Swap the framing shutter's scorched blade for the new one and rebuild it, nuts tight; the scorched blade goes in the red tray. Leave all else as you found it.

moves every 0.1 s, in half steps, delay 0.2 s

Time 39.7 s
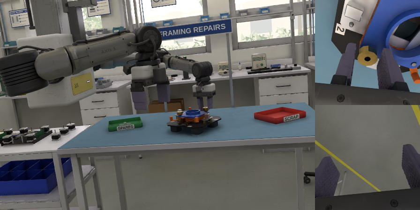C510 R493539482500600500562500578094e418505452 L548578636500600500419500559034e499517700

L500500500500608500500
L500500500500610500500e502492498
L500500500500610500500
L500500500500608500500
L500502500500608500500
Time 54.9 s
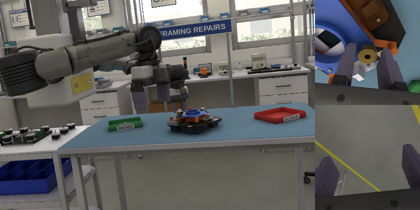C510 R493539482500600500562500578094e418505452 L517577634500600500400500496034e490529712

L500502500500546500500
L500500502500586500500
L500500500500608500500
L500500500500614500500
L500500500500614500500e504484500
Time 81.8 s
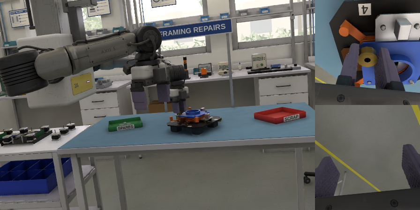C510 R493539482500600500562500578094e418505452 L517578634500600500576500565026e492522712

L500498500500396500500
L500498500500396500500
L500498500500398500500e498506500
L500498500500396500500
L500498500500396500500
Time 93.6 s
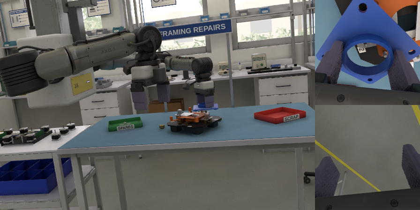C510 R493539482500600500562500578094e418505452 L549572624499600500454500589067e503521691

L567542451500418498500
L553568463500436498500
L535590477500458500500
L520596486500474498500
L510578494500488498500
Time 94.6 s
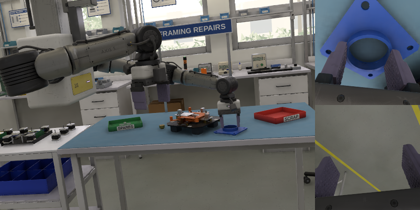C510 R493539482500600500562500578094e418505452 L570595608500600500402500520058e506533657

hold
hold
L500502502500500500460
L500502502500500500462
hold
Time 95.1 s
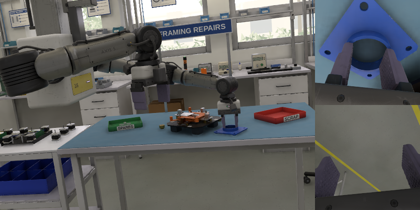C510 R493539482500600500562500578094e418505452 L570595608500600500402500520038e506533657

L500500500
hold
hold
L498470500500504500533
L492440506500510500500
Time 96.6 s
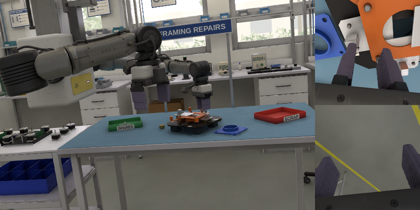C510 R493539482500600500562500578094e418505452 L543576630501600500466501594033e499524699

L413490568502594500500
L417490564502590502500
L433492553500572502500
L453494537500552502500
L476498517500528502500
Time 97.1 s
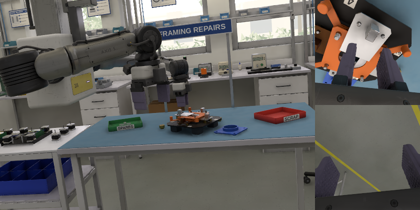C510 R493539483500600500562500578094e418505452 L521573647501600500547500588033e485519721

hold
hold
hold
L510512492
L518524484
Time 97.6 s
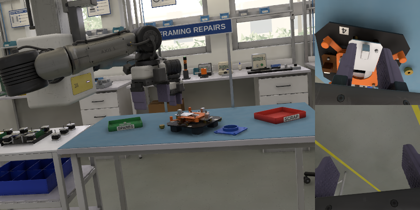C510 R493539482500600500562500578094e418505452 L514572652500600500567500574033e480518726

L520534480
L516538486
L508534494
L502524498
L500510500
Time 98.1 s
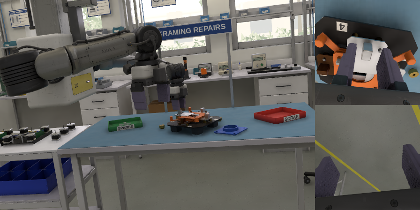C510 R493539482500600500562500578094e418505452 L518578649500600500567500574033e483521722

hold
hold
L500500500500500500467
hold
hold
hold
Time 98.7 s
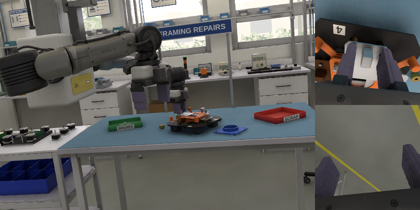C510 R493539482500600500562500578094e418505452 L518581649500600500567500574033e483522722

hold
hold
hold
hold
hold
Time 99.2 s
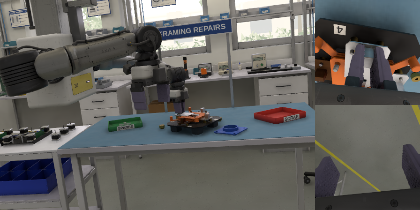C510 R493539482500600500562500578094e418505452 L518581649500600500567500574013e483522722

L500492500
L500484500
L500474500
L500472500
L500480500
L500492500
hold
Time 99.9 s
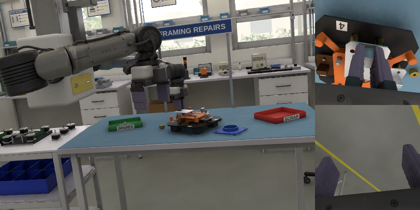C510 R493539482500600500562500578094e418505452 L518577649500600500567500574013e483521722

hold
L524486501
L552474503
L584476504e527484475
L602490504
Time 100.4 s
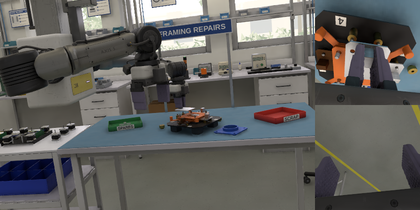C510 R493539482500600500562500578094e418505452 L521574649500600500567500574013e484520722

L610502504
L610508504
L610512504
L610518504
L604532504e540510429
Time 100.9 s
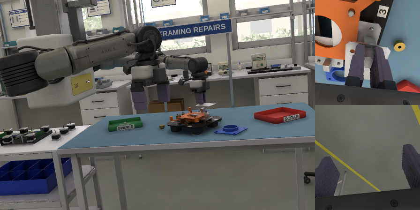C510 R493539482500600500562500578094e418505452 L548573650499600499567501574013e492519712

L596552504e534518425
L574574504e526530429
L550590503
L526582501
L510564500
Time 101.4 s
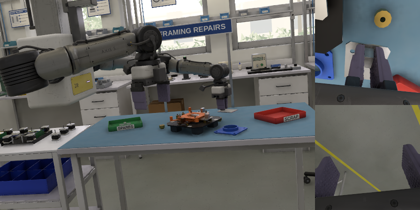C510 R493539482500600500562500578094e418505452 L572586651499600499567501574013e502523693

L504540502
L502524502
L500510500
hold
hold
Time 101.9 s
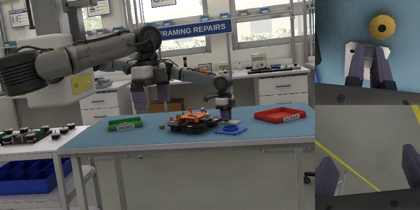C510 R493539482500600500562500578094e418505452 L574598651500600500567501574013e503531685

hold
L500500500500500500514
hold
hold
hold
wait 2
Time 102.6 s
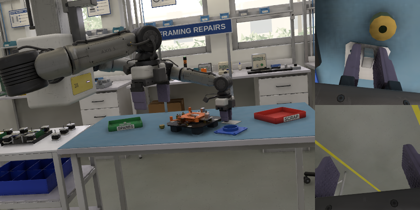C510 R493539482500600500562500578094e418505452 L574598651500600500567500574026e503531685

L498484500500500500507
L498454502
L484426506500496500500
L460414511500492500500e482452572
L432424521500490500500
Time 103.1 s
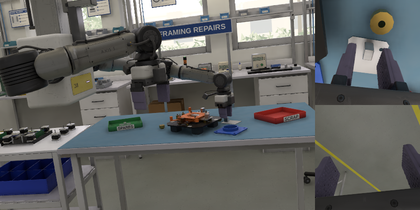C510 R493539482500600500562500578094e418505452 L573592651500600500567500575034e503529687

L407444528500486500500
L393464528500484502500
L389478530500482502500
L387486530500482502500
L387488530500482502500
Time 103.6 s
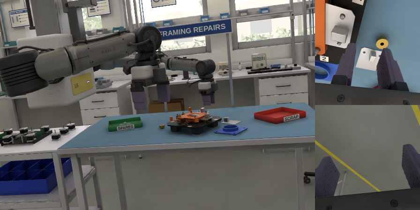C510 R493539482500600500562500578094e418505452 L553577657501600500558500582034e494520709

L401488526500484502500e445486561
L424492520500488502500e455484547
L452494513498492502500
hold
hold
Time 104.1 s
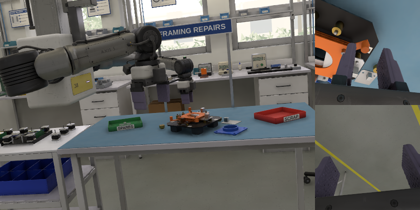C510 R493539482500600500562500578094e418505452 L528574664501600500546499589034e479517727

hold
hold
L510514494
L520526488
L522538486
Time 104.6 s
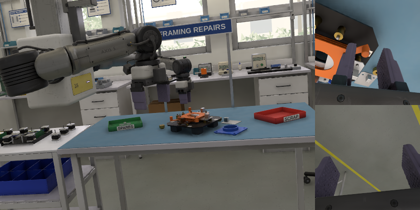C510 R493539482500600500562500578094e418505452 L527573664500600499545500589034e478517728

L518540490
L510534496
L502524500
L500512500
hold
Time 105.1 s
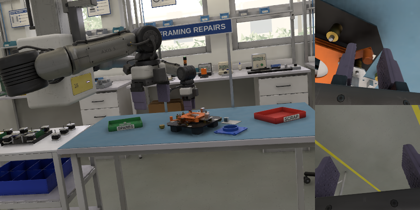C510 R493539482500600500562500578094e418505452 L532583662500600499545501589034e481521724

hold
L500500500500500500466
hold
hold
hold
hold
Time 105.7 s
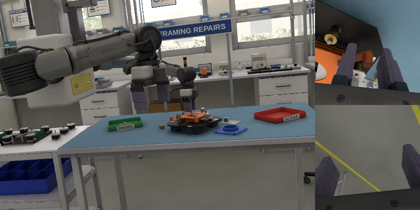C510 R493539482500600500562500578094e418505452 L532584662500600500545500589029e481522724

hold
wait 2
L500498500
L500488500
L500476500
L500464500
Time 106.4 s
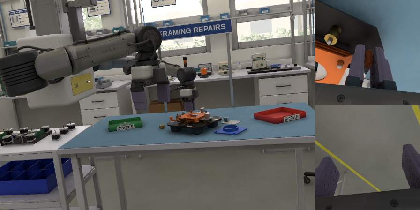C510 R493539482500600500562500578094e418505452 L532584662500600500545500589012e481522724

L502460500
L500472500
hold
L500498500
hold
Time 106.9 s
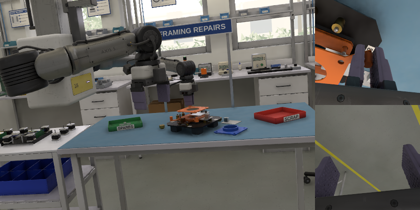C510 R493539482500600500562500578094e418505452 L532576661500600500545500589012e481519725

hold
hold
L502500512500530500500
L504500522500560500500
L505500534500584500500e488486514
L507502538500598498500
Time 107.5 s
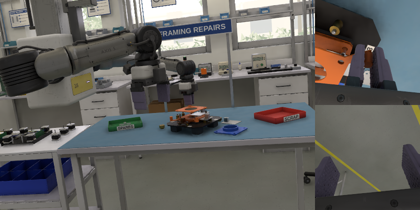C510 R493539482500600500562500578094e418505452 L532576663500600500557500582012e481519725

L509502540500606498500
L507506540500606500500
L505520538500602500500
L505538538500596500500
L503566530500578500500
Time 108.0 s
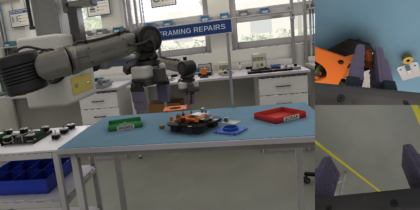C510 R493539482500600500562500578094e418505452 L534577673500600500600500507012e477517729

L504582520500556500500e502520494
L502580510500530500500e506522490
L502562502500512498500e506520490
L500540500e506514492
L500524500
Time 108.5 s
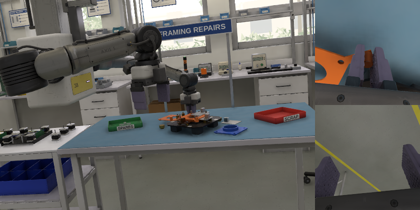C510 R493539482500600500562500578094e418505452 L535594679500600500590500456012e476521729

L502510500500500500500
hold
L500500500
hold
L500500500500500500515
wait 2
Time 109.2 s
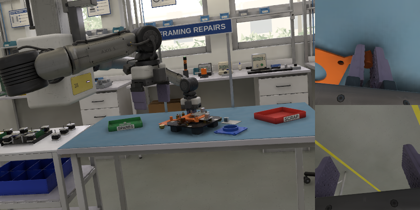C510 R493539482500600500562500578094e418505452 L535599679500600500589500455012e476523728

hold
hold
hold
L500494500500500500512
L500474500
